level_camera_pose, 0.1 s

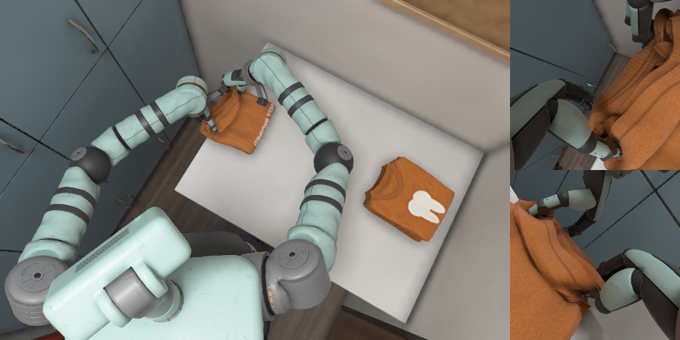R -59 1118 502, 0 100 0, -97 0 24, 4, tips 14 31 103, 19 47 105, 4 47 104. L -138 1138 412, 37 85 -38, 58 -53 -61, 65, tips 13 -1 104, 18 -78 105, 3 -78 105. Base. Camera 1146, 0 97 23, 100 0 0
R485779375500600500403500524004t500500500i500500500m500500500 L465784353537585462558447439065t500500500i500500500m500500500 B500500500

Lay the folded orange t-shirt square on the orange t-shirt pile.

R485779375500600500403500524000t500514495i498488495m500495498 L466786353542579457555439443065
